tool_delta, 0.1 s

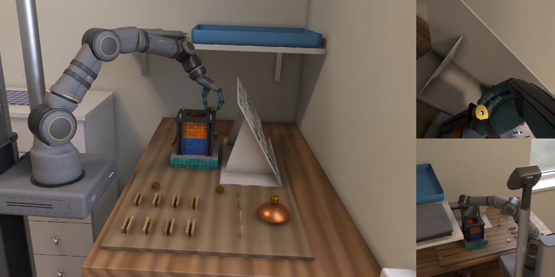R 25 348 1293, 0 100 0, 94 0 -35, 23, tips 13 20 105, 21 56 106, 5 56 105. Base. Camera 1344, 1 34 94, 100 -3 0

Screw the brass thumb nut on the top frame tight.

R500500500500500442508t500496500i499506499m500505500 B500500500
